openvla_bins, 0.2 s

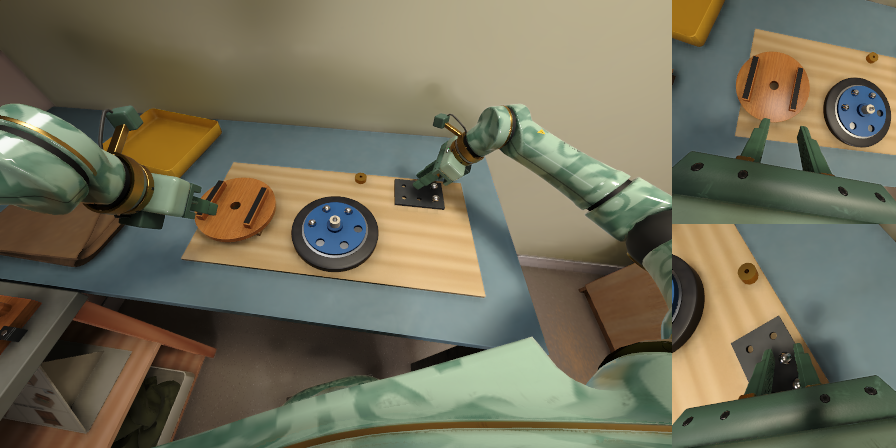R 221 -116 637, -45 32 83, 43 -74 52, 28. L -237 -30 416, 10 11 99, 98 17 -12, 39. Camera 500, 0 -57 -82

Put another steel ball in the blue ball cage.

128 130 130 128 128 128 64 128 128 128 128 128 128 91
